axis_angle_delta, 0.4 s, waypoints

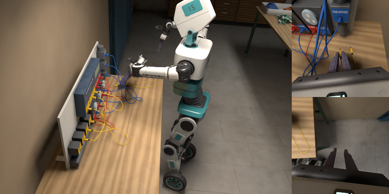R 415 -439 191, 25 3 -97, 10 -100 0, 32. L 564 32 71, 52 35 -77, 57 -82 1, 12. Base. Camera -196 1679 1274, 25 -76 -59, -93 -35 6

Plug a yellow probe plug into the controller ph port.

right position: 0.0 0.0 0.0
left position: -9.5 0.4 10.4; rotation: -0.07 0.15 -0.99 9.8; gripper: 0.0
base: 0.0 0.0 0.0
